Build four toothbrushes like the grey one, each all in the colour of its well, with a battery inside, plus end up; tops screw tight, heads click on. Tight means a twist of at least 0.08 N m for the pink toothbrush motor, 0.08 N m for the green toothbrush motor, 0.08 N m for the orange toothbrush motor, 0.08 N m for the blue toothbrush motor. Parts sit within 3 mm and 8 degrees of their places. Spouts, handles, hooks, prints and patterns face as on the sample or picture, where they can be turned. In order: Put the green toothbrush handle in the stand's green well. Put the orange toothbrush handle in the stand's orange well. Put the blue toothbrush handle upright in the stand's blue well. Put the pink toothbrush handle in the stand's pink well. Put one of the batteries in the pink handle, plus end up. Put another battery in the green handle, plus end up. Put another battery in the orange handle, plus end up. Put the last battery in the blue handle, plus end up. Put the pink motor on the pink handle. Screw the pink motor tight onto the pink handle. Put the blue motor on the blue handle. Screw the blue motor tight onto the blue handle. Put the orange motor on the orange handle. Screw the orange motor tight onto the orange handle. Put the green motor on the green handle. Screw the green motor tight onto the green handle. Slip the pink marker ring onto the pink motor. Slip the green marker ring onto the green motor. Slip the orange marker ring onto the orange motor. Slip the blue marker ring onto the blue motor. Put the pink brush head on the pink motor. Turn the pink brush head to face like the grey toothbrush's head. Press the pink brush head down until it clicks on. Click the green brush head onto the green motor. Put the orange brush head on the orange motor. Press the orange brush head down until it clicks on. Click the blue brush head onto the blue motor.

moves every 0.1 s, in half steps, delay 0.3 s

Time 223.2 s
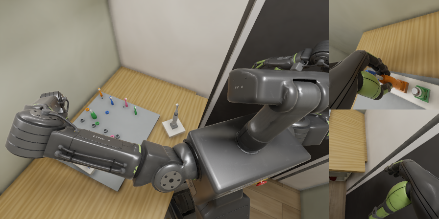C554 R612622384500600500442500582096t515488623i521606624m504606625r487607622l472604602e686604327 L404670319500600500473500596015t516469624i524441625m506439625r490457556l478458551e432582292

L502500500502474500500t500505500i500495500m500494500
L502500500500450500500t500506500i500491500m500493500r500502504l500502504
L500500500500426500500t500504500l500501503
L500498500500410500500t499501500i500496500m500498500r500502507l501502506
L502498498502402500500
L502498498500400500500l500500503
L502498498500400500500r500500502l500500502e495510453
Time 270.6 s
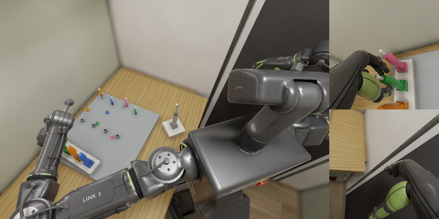C554 R612622383500600500442500582096t515488623i521606624m504606625r487607622l472604602e686604327 L390669328500600501599500515030t515476624i524432626m506431625r490460566l479461560e429615257

hold
L502502498t500497500i500504500m500504500
Lt500496500i500506500m500505500
L502502500i500506500m500506500
Lt500496501i500506500m500506500
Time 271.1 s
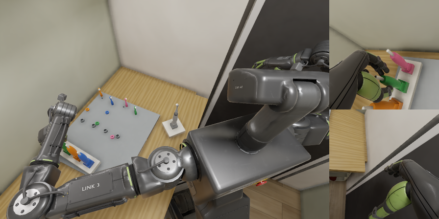C554 R612622383500600500442500582096t515488623i521606624m504606625r487607622l472604602e686604327 L390670328500600500594500534030t515476624i524432626m506431625r490460566l479461560e428615261

Li500506500m500506500
Lt500496500i500506500m500506500
Lt500497499i500502499m500502499
L500500500500504500500t501488496i499504498m500505497r500500499l500500499
L500500500500524500500t502479493i498508496m499508495r500500497l500500497
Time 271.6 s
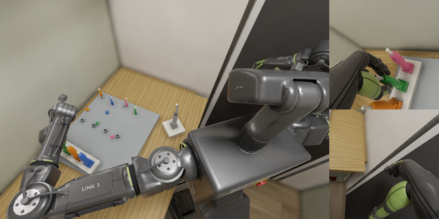C554 R612622383500600500442500582096t515488623i521606624m504606625r487607622l472604602e686604327 L390670328500600500594500533017t515472625i524440626m506439626r490460566l479461560e428615261

L502498500500548500500t503473490i498512495m499512494l501500497
Re500500500 L502498500500572500500t502475491r500500497e524506439
L502498500500590500500i498512496r500500497l501499498
L504498501500596498500i497511496l501500498
L504498501500596498500r500500497l500500498
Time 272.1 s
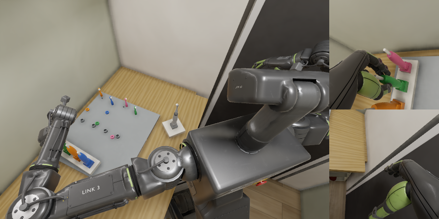C554 R612622383500600500442500582096t515488623i521606624m504606625r487607622l472604602e686604327 L390670328500600500600500509014t515469624i524441625m506439625r490460563l479461557e431615253

L502498500502588498500r500500497l500500498
Re500500500 L502498500502580500500e516482476
L502498500502576500500r500499497l500499498
L502498500500574498500
L500498500500576498500
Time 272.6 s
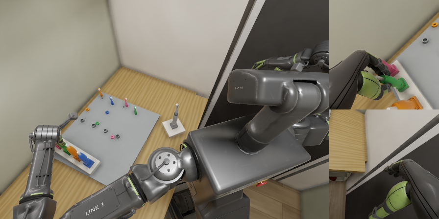C554 R612622383500600500442500582096t515488623i521606624m504606625r487607622l472604602e686604327 L391670328500600500573499432014t515469624i524442625m506439625r490460559l479460554e437614240

L500500500500580500500r499499499l500499499
L502500500500584500500
L504498501500588500500
L502500500500594500500t501476491r500498499l500500499
L500500500500598500500
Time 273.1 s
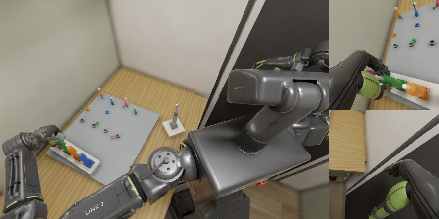C554 R612622383500600500442500582096t515488623i521606624m504606625r487607622l472604602e686604327 L391670327500600500511500401014t515469624i524442625m506439625r490459557l478459552e434615245

L500498500500600500500t501479493i498510497m500511495
L502498498498590500500t500481494i498509497m500510496
L502498498498574500500t501479493i498510496m500511495
L502498498500550500500t501477491i498511495m500512494
L502498500500522500500
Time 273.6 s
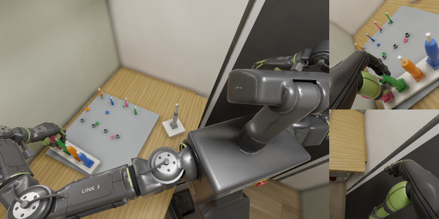C554 R612622383500600500442500582096t515488623i521606624m504606625r487607622l472604602e686604327 L391670327500600500431500428014t515469624i524441625m506439625r490457556l478458551e426615266

Lt500483495i498508498m500509496
Lt500484495
hold
hold
Lt500487496i499506497m500507497
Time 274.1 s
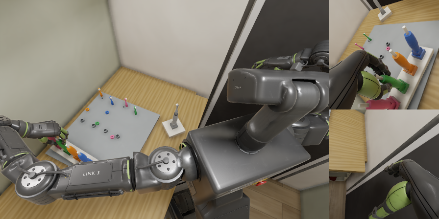C554 R612622383500600500442500582096t515488623i521606624m504606625r487607622l472604602e686604327 L391670327500600500412500452014t515469624i524441625m506439625r490457556l478458551e425616274

L500496500t500496499i500502499m500502499
Lt500501500i500499500m500499500
L502496500500496500500t500503500i500497500m500497500
L504498501500476500500t500505500i499495500m500495500
L502498500500450500500t500507500i500489500m500492500r500502504l500501504
L502498498500424502500t500504500i500492500m500495500r500501504l500501503
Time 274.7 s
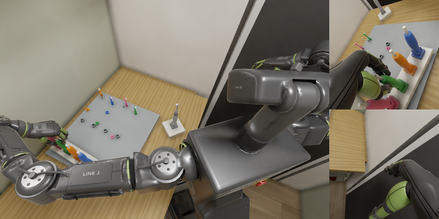C554 R612622383500600500442500582096t515488623i521606624m504606625r487607622l472604602e686604327 L391670327500600500413500451018t514471624i524440626m506437626r490457556l478458551e425616274

L502496500500408502500t501501500r500502507l501502506
Re500500502 L502496500500402500500t501499500r500500504l501500503e533504406
L502498502500400500500i500501500r500500503l500500503
L501498504502404500500t500499500r500500502l500500502
L502498502502412502500r500500502
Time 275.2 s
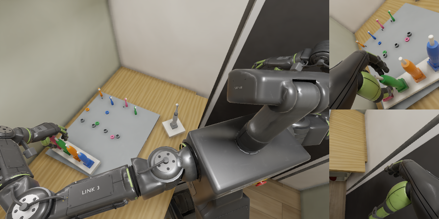C554 R612622383500600500442500582096t515488623i521606624m504606625r487607622l472604602e686604328 L391670327500600499465499406031t515476624i524431625m506431626r490459562l478460556e430615253

L501496504500418502500
L501496504500422500500r500500502l501500501
L499498504502424500500r500501501e508488487
L500500502502424500500r500501501
L500498502500422500500l500501501e493508509
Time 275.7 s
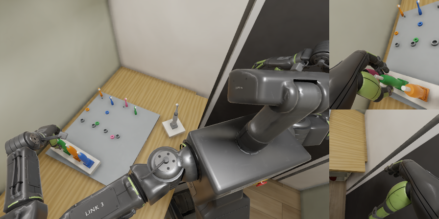C554 R612622383500600500442500582096t515488623i521606624m504606625r487607622l472604602e686604328 L391670327500600499544499410029t515475624i524432625m506431626r490459565l478460558e437612241

L498498502500418500500
L497498504500408500500
L498500502498402500500
L497498504500398502500
L498500502500404502500
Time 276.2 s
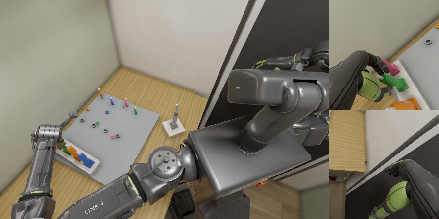C554 R612622383500600500442500582096t515488623i521606624m504606625r487607622l472604602e686604328 L391670327501600500593499464029t515475624i524432625m506431626r490460566l479461560e434613245

L498500500498418500500
L500500500498442500500
L502498500498470500500
hold
hold
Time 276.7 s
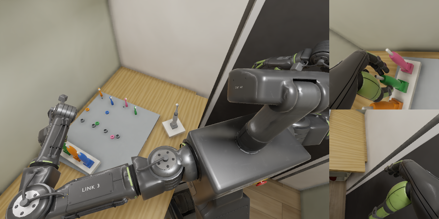C554 R612622384500600500442500582096t515488623i521606624m504606625r487607622l472604602e686604328 L390670328500600501592500540029t515475624i524432625m506431626r490460566l479461560e427615262

hold
L500502500t500495500i500505500m500506500
hold
Li500505500m500506500
Lt500496500i500505500m500506500
Lt500496500i500505500m500506500
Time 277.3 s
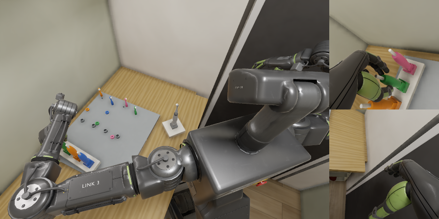C554 R612622383500600500442500582096t515488623i521606624m504606625r487607622l472604602e686604328 L390670328500600500590500543025t515473624i524434626m506434626r490460566l479461560e427615263

Lt500501500i500506500m500501499
L500500502i500504500
L500500502500504500500t501489497i499504498m500506497r500500499l500499499
L502500500500526500500t502479494i499506497m500510497r500500497l501500497
L502500500500550500500
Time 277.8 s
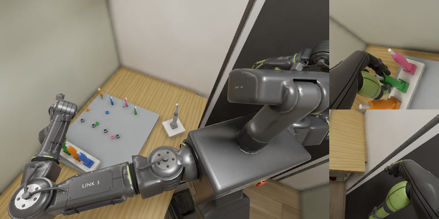C554 R612622383500600500442500582096t515488623i521606624m504606625r487607622l472604602e686604328 L390670327500600500590500543018t515472625i524441626m506439626r490460566l479461560e427615263

L502498500500574498500t501480494i499508497m500510496r500500497l501499497
L502500500500590498500t501479493i498509497m499512495r500500497l501499497e530494426
Re500498498 L502500500500598500500t501477491i498510496m499513494
L504500501502600500500t501476491m499514494r500500497l500500498e532496436
L502500500502592498500r500500497l500500498
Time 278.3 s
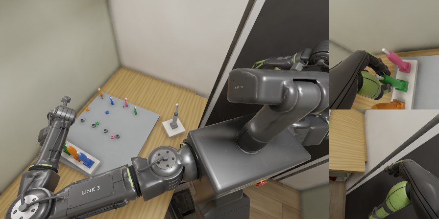C554 R612622383500600500442500582096t515488623i521606624m504606625r487607622l472604602e686605328 L390670328501600499600499502014t516469624i524441625m507439626r490460562l479460556e431613251

L502500500500582498500l500500498e518476475
L502500500500576498500
L502500500500572500500r500499498l500499498
L502500500502570500500
L502500500500572498500
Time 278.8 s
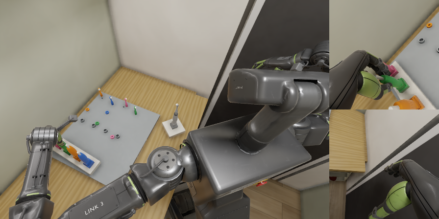C554 R612622383500600500442500582096t515488623i521606624m504606625r487607622l472604602e686604327 L391670328500600499568499427014t516469624i524442625m506439626r490460558l479460553e437609241

L502500500500578498500m499514493r499499499l500499499
L502500500500582498500
L502500498500590500500
L502500498500598500500r500498499
L500500500500600500500
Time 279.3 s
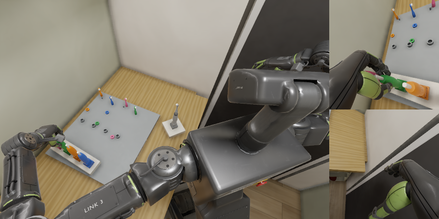C554 R612622383500600500442500582096t515488623i521606624m504606625r487607622l472604602e686604327 L391670327500600500507500400014t516469624i524442625m506439626r490459556l478459551e434613246

L500500500498598500500
L502500500498584500500
L502500500500566500500
L500498498500538500500
hold
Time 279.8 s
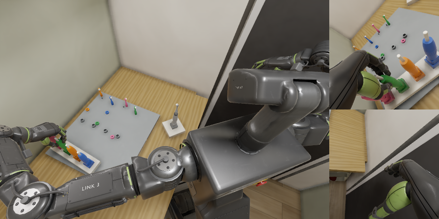C554 R612622383500600500442500582096t515488623i521606624m504606625r487607622l472604602e686604327 L391671327500600500428500431013t516469624i524442625m506439625r490457556l478458550e426616268

hold
hold
hold
L502498500t500482494i498507498m500511495
Lt500494498i499502499m500504498
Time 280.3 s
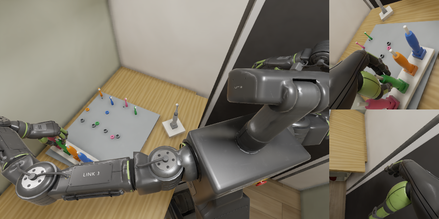C554 R612622383500600500442500582096t515488623i521606624m504606625r487607622l472604602e686604327 L390671327500600500414501449013t516469624i524442625m506439625r490457556l478458550e425616273

Lt500501500i500499500m500499500
L502496500500496502500t500503500i500497500m500497500
L502496500500474502500t500505500i500495500m500495500
L502498500500450500500t499506500i500491500m500492500r500502504l500501503
L502498500500424500500t499504500i500493500
L502498500500408502500t499501500m500497500r500502507l501502506
L502496500500400500500r500500504l500501503e533492404
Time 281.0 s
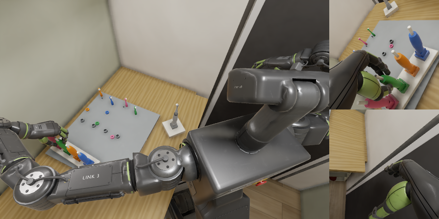C554 R612622384500600500442500582096t515488623i521606624m504606625r487607622l472604602e686604327 L391671327500600500425500434025t516474624i524436625m506434625r490457556l478459551e426616267

Re500498498 L502496502502400500500m501501500r500500503
L501496504502406502500r500500502l500500502e533488434
L501496504500414502500r500500502
L501498504500420500500r500500502e519470473
L499498504502426500500r500500502l500500502
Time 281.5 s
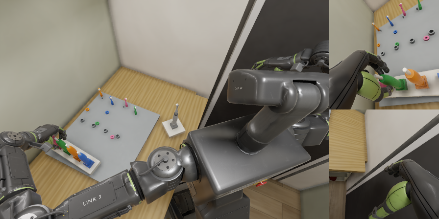C554 R612622383500600500442500582096t515488623i521606624m504606625r487607622l472604602e686604327 L391670327500600499503499400029t515475624i524431625m506431625r490459563l478460556e434612245

L502498502502430500500
L502498502500430500500r500501501l501500501
L500498502500426500500l501500501
L497498504500424500500
L495498503500416502500
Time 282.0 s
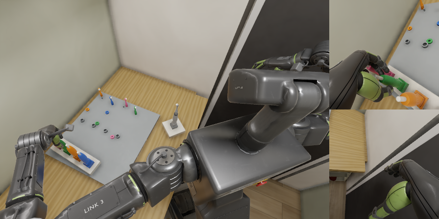C554 R612622383500600500442500582096t515488623i521606624m504606625r487607622l472604602e686604327 L391670327500600499565499424029t515475624i524431625m507431625r490459566l478461559e437606241

L496500501500404502500
L498500502500398502500
L498500502500398500500
L500500502500410500500
L500500500498430500500
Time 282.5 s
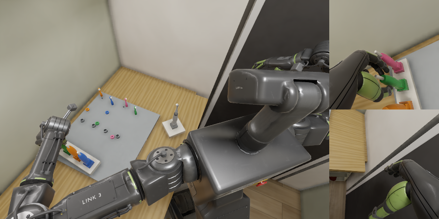C554 R612622383500600500442500582096t515488623i521606624m504606625r487607622l472604602e686604327 L390670328500600500600500495029t515475624i524431625m507431625r490460566l479461560e431610252

L500498500498458500500
L502498500500484500500
L502498498500496500500
hold
Lt500496500i500502500m500504500
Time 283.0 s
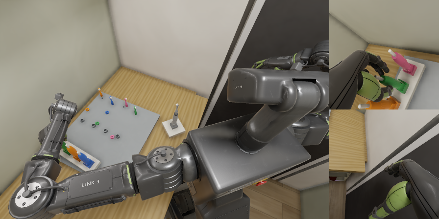C554 R612622384500600500442500582096t515488623i521606624m504606625r487607622l472604602e686604327 L390670328500600501588500547029t515475624i524431625m507431625r490460566l479461560e427615264

Lt500495500i500504500m500505500
L500502500t500495500m500506500
Lt500496500i500504500m500506500
Lt500496500i500504500m500506500
Lt500501500m500500499
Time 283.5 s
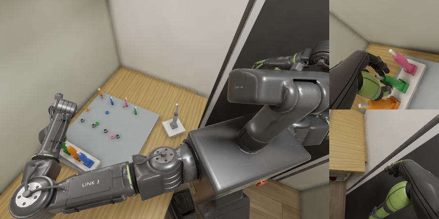C554 R612622383500600500442500582096t515488623i521606624m504606625r487607622l472604602e686604327 L390671328500600500588500547021t515471624i524435625m507436626r490460566l479461560e427615264

Li500504500
Li500504500
L502500500500502500500i500504500
L502498500500520500500i499505500
L502498500500544500500t501492498i499502499m499502499
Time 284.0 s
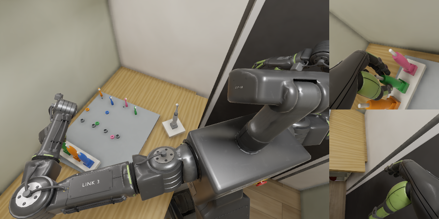C554 R612622383500600500442500582096t515488623i521606624m504606625r487607622l472604602e686604327 L390671327500600500588500547019t515472625i524440625m507437625r490460566l479461560e427615264

L502498500500570500500t501487497i499503499m499504499r500500497l500500497
L502498500500590498500t501486496i499503498m500505498e528470427
L504498501500600498500t500486496i499506498m500506498r500500497l501500497
L504498501500600500500t500485495i498508497m500508497r500500497l501499498
L502498500500592500500t500483495i498509497m499509497r500500497l501499498
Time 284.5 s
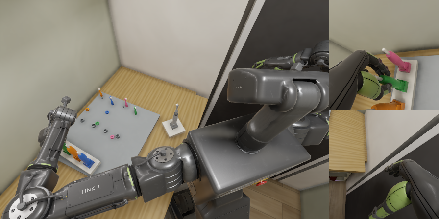C554 R612622383500600500442500582096t515488623i521606624m504606625r487607622l472604602e686604327 L390671328501600500600499501015t516469624i524441625m506437625r490460564l479460557e430610253

L502498500502582500500t500481493i498509496m499510496r500500497l500500498
L502498500502576498500t500479492i498510496m500511495r500500497l500500498
L500498500500572498500l500500498
L498498500500568500500r500499497l500499498
L500498500502568500500l500499498
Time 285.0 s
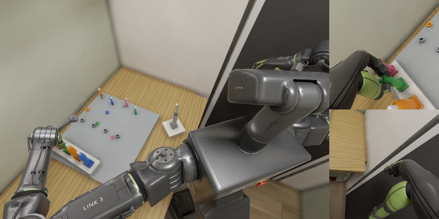C554 R612622383500600500442500582096t515488623i521606624m504606625r487607622l472604602e686604327 L391671327500600499569499427013t516468624i523443625m505438625r490460560l479460554e437604242

L502498500502570500500
L502498500500574500500t499486496i499506498m499508497r499499499l500499498
L502498502500576500500
L502500502500580500500t498486496r499498499
L502500500500580500500
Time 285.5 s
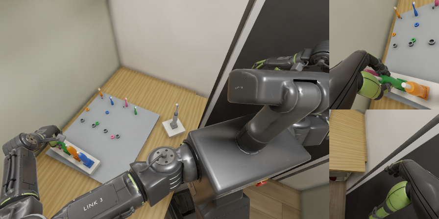C554 R612622383500600500442500582096t515488623i521606624m504606625r487607622l472604602e686604327 L391671327500600500512500401013t516468624i523442625m506438625r490459557l478459551e435609244

L502500500500580500500t496484494i499508497
L500500500500578500500t495482493i499509497m501509496
L500500500498572500500t494480492m501510495
L500498500498552500500m501511495
L500498500500534500500t492482493m500511495
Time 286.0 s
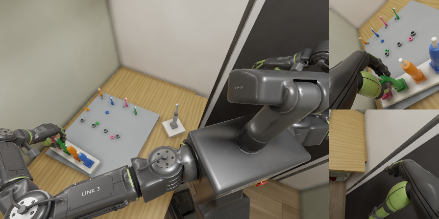C554 R612622383500600500442500582096t515488623i521606624m504606625r487607622l472604602e686604327 L391671327500600501443500418010t519467624i523444624m505439624r490457556l478458550e428614260

L500498500500528500500i499504498
L502500500498526502500t493482493i499503499m499514494
L502500500498526502500
L500500500500530500500i500500501
L500500500500538500500t493484494i499503499
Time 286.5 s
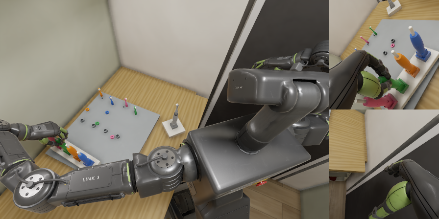C554 R612622383500600500442500582096t515488623i521606624m504606625r487607622l472604602e686604327 L391671327500600500418500443006t517464623i522450622m506438624r490457556l478458550e425617271

L500500502500536500500
L500498502498520500500i499504498m500515494
hold
L500500502500502502500
hold
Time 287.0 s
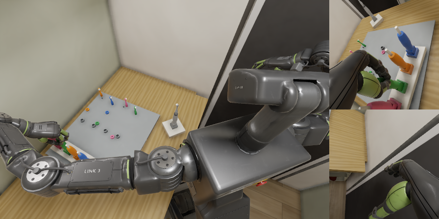C554 R612622383500600500442500582096t515488623i521606624m504606625r487607622l472604602e686604327 L391671326501600500405501467002t515462623i521451622m506439624r490457556l478458550e425618279

hold
L500488502
L499472504
L499436504t503482493i500503499m499510496e498478498
L499410506
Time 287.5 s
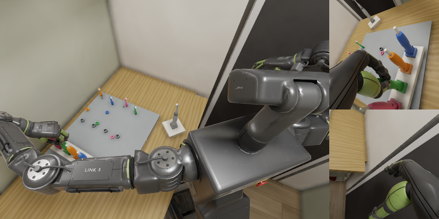C554 R612622383500600500442500582096t515488623i521606624m504606625r487607622l472604602e686604327 L391670326500600500405500468000t514461622i521451622m507441624r490457556l478458550e424618280

L502432502i499506498m499506498
L502474500t504487495
Lt502504504i501499503m500500503r500502510l501503509
Li502499502m500501502
Lt502502503i501500501m500502502
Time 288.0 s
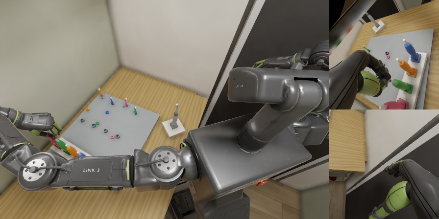C554 R612622384500600500442500582096t515488623i521606624m504606625r487607622l472604602e686603327 L390656327500600500405500468000t513455621i522450623m506446623r490457556l478458550e424614280

L502498500t501499500i500502499m500501500r500500502l500500502
Lt501501500i500499500m500497500r500500501l500500501
Lt501510500i501490501m500490500
Lt501517500i502483501m500484500
Lt500517500i500482500m500486500
